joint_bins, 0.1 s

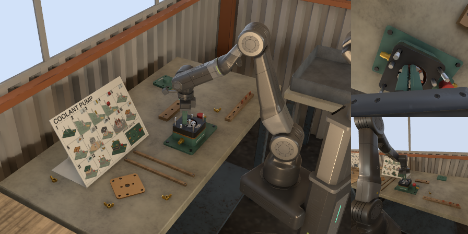R joints -27 31 92 1 57 -22, 495 150 98, 0 1 -100, 75 -66 -1, 4. Torso joints 444. Base. Camera -678 1226 1169, 63 -55 -55, -65 -76 1

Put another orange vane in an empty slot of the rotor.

128 128 129 128 127 128 0 128 128 128 128
